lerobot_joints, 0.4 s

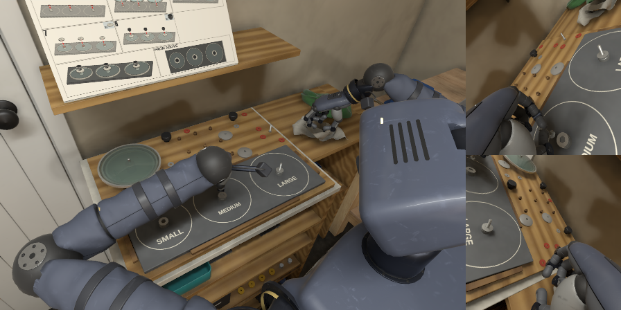R joints 85 85 -67 115 102 -70 -7, 454 -338 121, 0 0 -100, 78 62 0, 8, tips 17 31 106, 18 63 108, 6 43 74, -10 40 66, -22 39 60. L joints 87 37 -75 129 61 -78 57, 443 22 91, 8 -5 -100, -81 58 -9, 0, tips 17 -36 106, 19 -52 109, 7 -45 63, -10 -43 56, -22 -42 51. Torso joints 522. Base. Camera 12 306 671, 59 -43 -68, -55 -84 5
{"right_j1.pos": 84.8, "right_j2.pos": 85.0, "right_j3.pos": -66.9, "right_j4.pos": 115.4, "right_j5.pos": 101.9, "right_j6.pos": -69.6, "right_j7.pos": -7.1, "right_grip.pos": 8, "right_thumb_x.pos": 17.5, "right_thumb_y.pos": 30.7, "right_thumb_z.pos": 106.4, "right_index_x.pos": 18.3, "right_index_y.pos": 63.1, "right_index_z.pos": 108.3, "right_middle_x.pos": 6.5, "right_middle_y.pos": 43.5, "right_middle_z.pos": 74.2, "right_ring_x.pos": -9.6, "right_ring_y.pos": 40.3, "right_ring_z.pos": 65.7, "right_little_x.pos": -21.6, "right_little_y.pos": 39.4, "right_little_z.pos": 59.7, "left_j1.pos": 86.7, "left_j2.pos": 37.2, "left_j3.pos": -75.3, "left_j4.pos": 129.3, "left_j5.pos": 60.7, "left_j6.pos": -77.9, "left_j7.pos": 57.0, "left_grip.pos": 0, "left_thumb_x.pos": 17.4, "left_thumb_y.pos": -36.1, "left_thumb_z.pos": 106.2, "left_index_x.pos": 18.9, "left_index_y.pos": -51.8, "left_index_z.pos": 108.5, "left_middle_x.pos": 6.6, "left_middle_y.pos": -45.2, "left_middle_z.pos": 63.2, "left_ring_x.pos": -10.2, "left_ring_y.pos": -42.7, "left_ring_z.pos": 55.9, "left_little_x.pos": -22.0, "left_little_y.pos": -41.6, "left_little_z.pos": 51.0, "t1.pos": 522.4, "forward.pos": 0.0, "left.pos": 0.0, "turn_left.pos": 0.0}

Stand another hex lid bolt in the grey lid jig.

{"right_j1.pos": 84.8, "right_j2.pos": 85.1, "right_j3.pos": -67.1, "right_j4.pos": 115.5, "right_j5.pos": 101.9, "right_j6.pos": -69.4, "right_j7.pos": -7.2, "right_grip.pos": 8, "right_thumb_x.pos": 17.5, "right_thumb_y.pos": 30.6, "right_thumb_z.pos": 106.3, "right_index_x.pos": 18.3, "right_index_y.pos": 63.1, "right_index_z.pos": 108.2, "right_middle_x.pos": 6.5, "right_middle_y.pos": 43.6, "right_middle_z.pos": 73.8, "right_ring_x.pos": -9.6, "right_ring_y.pos": 41.0, "right_ring_z.pos": 65.0, "right_little_x.pos": -21.4, "right_little_y.pos": 39.4, "right_little_z.pos": 59.8, "left_j1.pos": 86.3, "left_j2.pos": 36.9, "left_j3.pos": -75.6, "left_j4.pos": 128.9, "left_j5.pos": 60.9, "left_j6.pos": -78.3, "left_j7.pos": 57.8, "left_grip.pos": 0, "left_thumb_x.pos": 18.4, "left_thumb_y.pos": -39.1, "left_thumb_z.pos": 105.2, "left_index_x.pos": 19.9, "left_index_y.pos": -48.8, "left_index_z.pos": 106.5, "left_middle_x.pos": 6.6, "left_middle_y.pos": -44.2, "left_middle_z.pos": 65.2, "left_ring_x.pos": -10.1, "left_ring_y.pos": -41.6, "left_ring_z.pos": 58.5, "left_little_x.pos": -20.8, "left_little_y.pos": -40.6, "left_little_z.pos": 53.2, "t1.pos": 522.8, "forward.pos": 0.2, "left.pos": 0.0, "turn_left.pos": 0.0}
